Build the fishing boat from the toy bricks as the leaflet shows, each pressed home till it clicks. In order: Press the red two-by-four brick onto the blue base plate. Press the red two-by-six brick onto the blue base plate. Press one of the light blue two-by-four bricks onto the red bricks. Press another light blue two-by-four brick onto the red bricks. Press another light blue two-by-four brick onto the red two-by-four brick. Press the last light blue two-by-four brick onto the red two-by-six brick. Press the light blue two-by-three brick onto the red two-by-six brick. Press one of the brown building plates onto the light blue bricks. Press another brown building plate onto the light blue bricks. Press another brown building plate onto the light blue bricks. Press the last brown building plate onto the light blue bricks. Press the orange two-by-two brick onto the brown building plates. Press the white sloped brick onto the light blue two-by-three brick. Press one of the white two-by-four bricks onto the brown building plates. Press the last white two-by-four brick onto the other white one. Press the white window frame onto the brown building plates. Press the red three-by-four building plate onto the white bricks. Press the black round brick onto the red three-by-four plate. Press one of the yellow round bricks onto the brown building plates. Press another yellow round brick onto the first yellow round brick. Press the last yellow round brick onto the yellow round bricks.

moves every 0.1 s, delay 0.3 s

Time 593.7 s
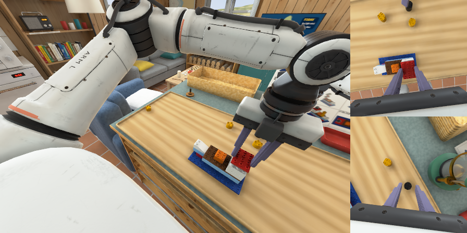C541 R599592342495598518596500527045e592528256 L552578297500600500579500438040e483505325

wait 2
R500508499500502500500 L500504500
R499516498500504500500 L500507500
R500521498500504500500 L500507500
R500521499500503500500 L500504499
R500517499 L500502500
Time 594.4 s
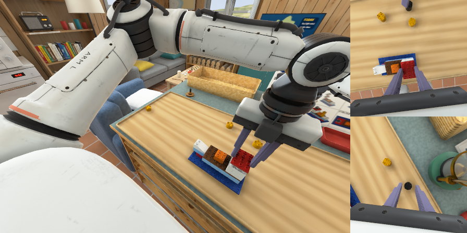C541 R599594342495598519597500525045e592528255 L552579297500600500579500438040e483505325

R500511500500500500470 L501501500
R500505500 L501501501
L500501502
L499501501
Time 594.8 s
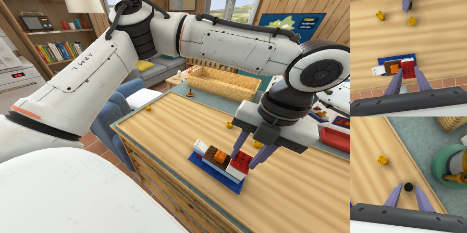C541 R599602341496598519598500521045e594532254 L552581297500600500578500438040e483506326

L500502500
L500505500
L500509500
L500515500
